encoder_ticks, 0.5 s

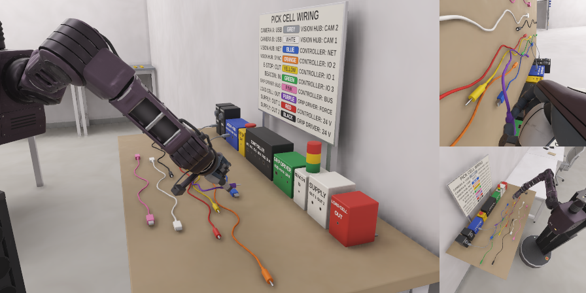R joints 56 123 -108 100 28 30 -5, 228 -568 66, 50 -48 -72, 69 72 0, 3, tips 15 26 91, 16 46 92, 5 38 53, -9 36 47, -19 35 43. Torso joints 660. Base. Camera -467 -953 417, 82 48 -30, 50 -87 -2
2682,3444,819,3181,2364,2390,1986,3,15,26,91,16,46,92,5,38,53,-9,36,47,-19,35,43,660,0,0,2048

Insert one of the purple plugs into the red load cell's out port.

2681,3446,821,3185,2363,2388,1985,0,15,31,89,16,40,89,5,38,53,-9,35,47,-18,35,43,660,-38,-117,2047
